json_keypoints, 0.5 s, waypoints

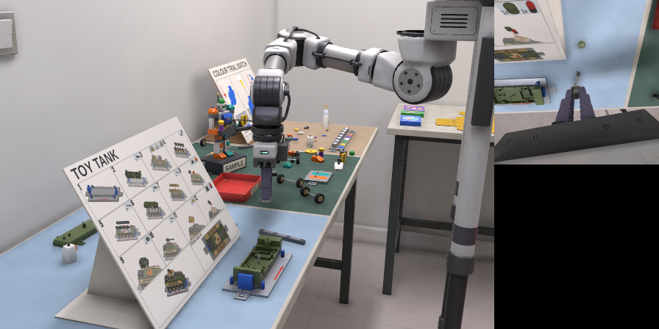R 535 236 104, 0 -1 -100, 22 -98 1, 12. Base. Camera 167 1378 520, 33 -90 -28, -94 -34 1
{"arm": {"points": [535.4, 236.6, 223.7, 532.0, 250.9, 103.5, 538.8, 220.1, 103.8]}, "base": [0.0, 0.0, 0.000]}

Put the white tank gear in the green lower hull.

{"arm": {"points": [493.3, 405.2, 209.0, 492.7, 420.3, 89.1, 493.8, 390.7, 89.0]}}
